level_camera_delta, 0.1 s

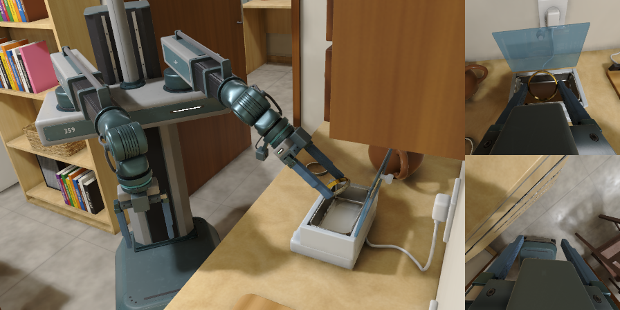R -232 582 700, 0 100 0, -97 0 -26, 80. L 170 495 731, 67 64 -38, -50 0 -87, 64. Camera 625, -4 49 87, 100 9 0

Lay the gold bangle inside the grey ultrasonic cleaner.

R500499500 L509499490500500500490
